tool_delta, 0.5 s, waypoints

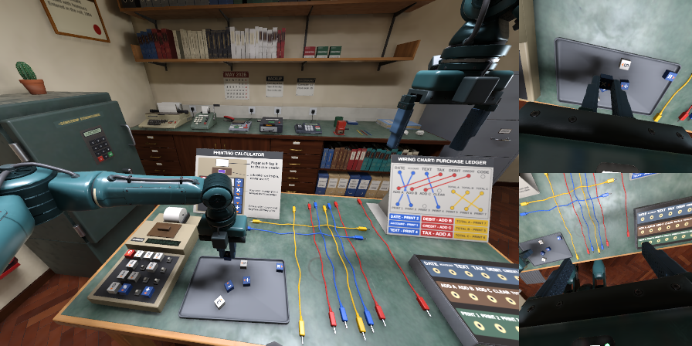R 325 120 321, 0 100 0, 100 0 -7, 110. L -87 426 296, 1 100 1, 100 -1 -7, 19. Base. Camera 1317, 0 51 86, 100 0 0

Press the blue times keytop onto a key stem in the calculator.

R500500500 L484407499500500595494
